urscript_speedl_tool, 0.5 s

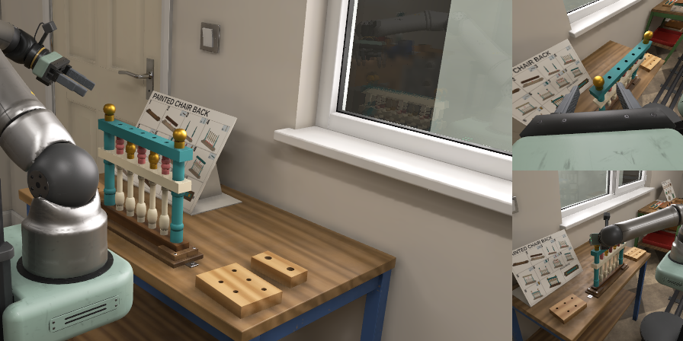R -411 307 1538, 87 50 1, 0 1 -100, 70. Base. Camera 657, 2 31 95, 100 -7 0

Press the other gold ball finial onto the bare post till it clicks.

speedl(in_tool([0.030, 0.000, -0.079, 0.00, 0.00, 0.00]), a=5)
rq_move(94)
set_base([0.000, 0.000, 0.000])
